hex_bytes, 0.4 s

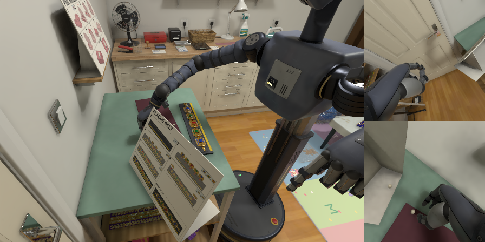R -163 655 740, 5 99 -14, -93 0 -37, 12, tips 15 28 125, 15 66 126, 7 43 74, -10 40 66, -21 40 59. L 275 305 206, 0 100 0, 93 0 37, 0, tips 33 -78 94, 28 -110 121, 5 -40 64, -10 -38 59, -22 -37 55. Base. Camera 718, 2 62 78, 100 -3 0

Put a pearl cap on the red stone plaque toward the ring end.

8427FD98F800800800E18800800800800800800800800800800800800800800800800800800800800800FFF800800800800800800800800800800800800800800800800800800
